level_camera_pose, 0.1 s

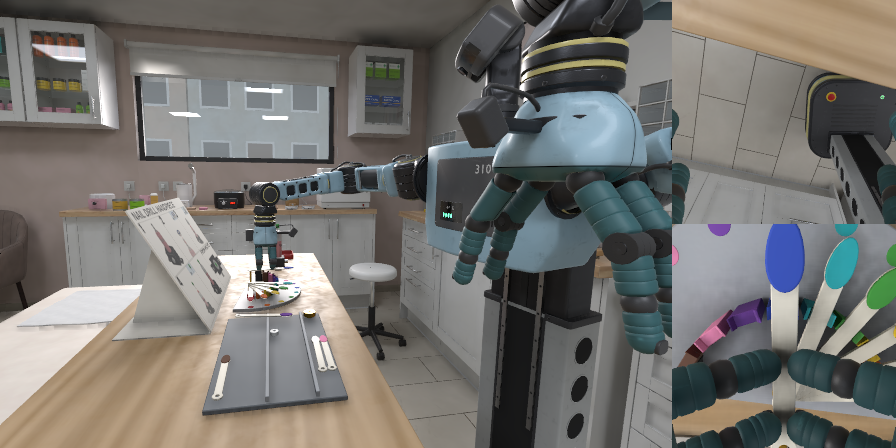R -197 273 983, 0 100 0, 24 0 -97, 2, tips 19 -9 109, 19 10 109, -19 9 109, -19 -9 109. L 157 80 250, 0 100 0, -42 0 91, 112, tips 19 66 131, 19 -66 131, -19 -66 131, -19 66 131. Base. Camera 336, 0 13 99, 100 -1 0
R451568496500600500524500403002t500500500i500500500m500500500r500500500 L539520312500600500458500591112t500500500i500500500m500500500r500500500 B500500500

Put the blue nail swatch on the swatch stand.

R451569496500600500524500403000t500503498i500496498m500495497r500505497
